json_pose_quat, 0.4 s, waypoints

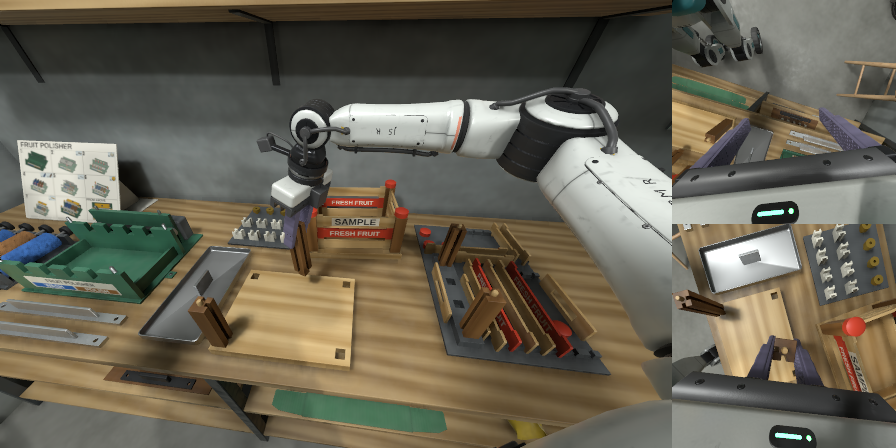R 555 -75 192, 18 18 -97, 65 -76 -2, 32. L 381 381 298, 0 0 -100, 0 100 0, 128. Base. Camera 152 -29 526, 75 -27 -60, -34 -94 0
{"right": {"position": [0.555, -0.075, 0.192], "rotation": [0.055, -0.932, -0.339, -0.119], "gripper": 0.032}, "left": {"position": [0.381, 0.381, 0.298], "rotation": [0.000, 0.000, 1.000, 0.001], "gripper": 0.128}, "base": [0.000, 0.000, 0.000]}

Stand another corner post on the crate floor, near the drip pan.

{"right": {"position": [0.626, 0.048, 0.173], "rotation": [0.091, -0.837, -0.519, -0.146], "gripper": 0.020}, "left": {"rotation": [0.000, 0.000, 1.000, 0.000]}}
